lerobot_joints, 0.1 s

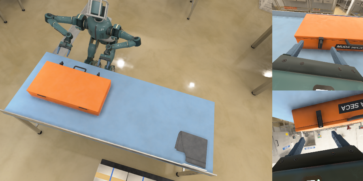R joints 118 60 -113 133 -148 68 -92, 522 -219 160, 93 -1 -37, 0 100 -4, 91. L joints 127 57 -124 132 32 -64 -95, 528 217 161, 93 -1 -37, -7 -98 -16, 91. Torso joints 225. Base. Camera 1520 620 1599, -50 0 -87, -24 96 14
{"right_j1.pos": 118.4, "right_j2.pos": 59.8, "right_j3.pos": -113.1, "right_j4.pos": 132.6, "right_j5.pos": -148.0, "right_j6.pos": 68.5, "right_j7.pos": -92.2, "right_grip.pos": 83, "left_j1.pos": 127.3, "left_j2.pos": 57.1, "left_j3.pos": -123.6, "left_j4.pos": 131.5, "left_j5.pos": 32.0, "left_j6.pos": -63.5, "left_j7.pos": -95.4, "left_grip.pos": 83, "t1.pos": 225.5, "forward.pos": 0.0, "left.pos": 0.0, "turn_left.pos": 0.0}

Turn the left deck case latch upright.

{"right_j1.pos": 124.5, "right_j2.pos": 63.5, "right_j3.pos": -113.6, "right_j4.pos": 134.5, "right_j5.pos": -142.4, "right_j6.pos": 67.9, "right_j7.pos": -96.3, "right_grip.pos": 96, "left_j1.pos": 132.3, "left_j2.pos": 61.2, "left_j3.pos": -123.0, "left_j4.pos": 133.2, "left_j5.pos": 37.6, "left_j6.pos": -63.1, "left_j7.pos": -100.7, "left_grip.pos": 96, "t1.pos": 225.2, "forward.pos": 0.1, "left.pos": 0.0, "turn_left.pos": 0.0}
